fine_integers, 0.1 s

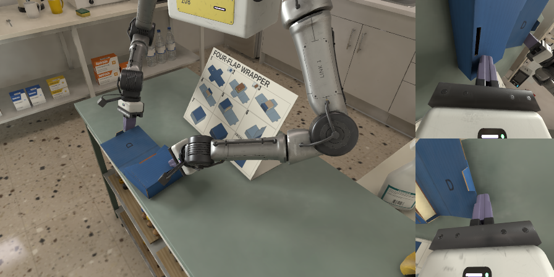R 269 -217 44, 36 10 -93, -18 -97 -17, 0. L 308 56 62, -10 -70 -70, -10 -70 71, 0. Base. Camera 774 564 719, -60 -48 -64, -62 78 -1
26906,-21722,4412,-29422,3088,-5313,0,30765,5603,6173,23457,-1612,-645,0,0,0,0

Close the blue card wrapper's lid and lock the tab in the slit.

26866,-21454,4898,-29071,3136,-5297,1,30656,5598,5749,23508,-1546,-638,0,-17,6,-5
